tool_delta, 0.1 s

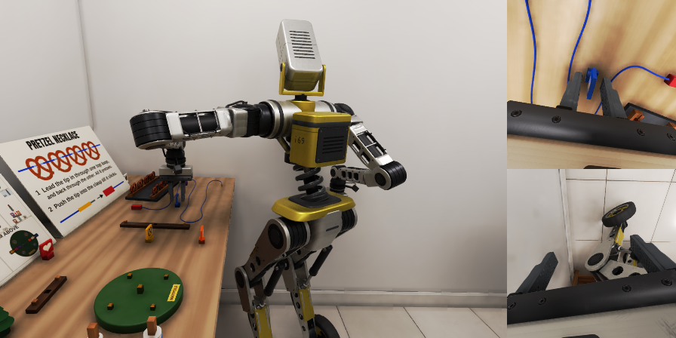R 398 547 1194, 1 100 1, 27 0 -96, 110. L -267 393 961, 0 100 0, -99 0 -10, 29. Base. Camera 1208, 1 27 96, 100 -4 0

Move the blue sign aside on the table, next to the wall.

R500500500 L500500500500500500471 B500500500
